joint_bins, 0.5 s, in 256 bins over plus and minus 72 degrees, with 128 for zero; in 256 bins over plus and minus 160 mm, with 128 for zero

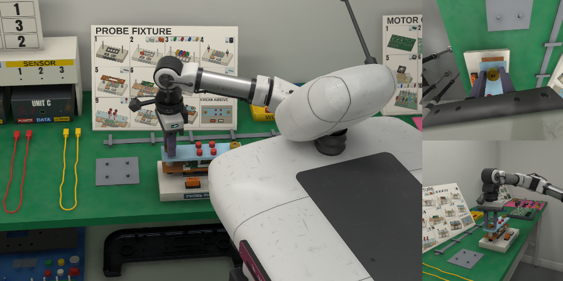R joints 40 104 -80 100 -74 98 -23, 724 100 110, -1 0 -100, 100 -9 -1, 30. Torso joints 501. Camera -642 568 1205, 74 -32 -60, -37 -93 3

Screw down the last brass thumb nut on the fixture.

128 128 128 128 128 128 128 50 128
